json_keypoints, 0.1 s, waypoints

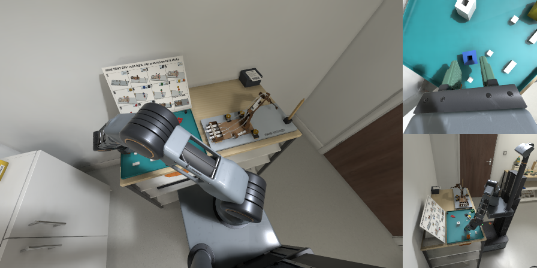R 454 331 61, 35 -39 -85, -74 -67 1, 40. Base. Camera 8 145 682, 54 -17 -82, -30 -95 0
{"arm": {"points": [411.7, 377.9, 163.0, 475.9, 350.7, 60.9, 431.8, 310.4, 61.3]}, "base": [0.0, 0.0, 0.000]}

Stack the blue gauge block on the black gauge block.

{"arm": {"points": [410.4, 377.3, 141.2, 475.5, 350.4, 39.6, 431.6, 309.8, 39.8]}, "base": [0.0, 0.0, -0.001]}
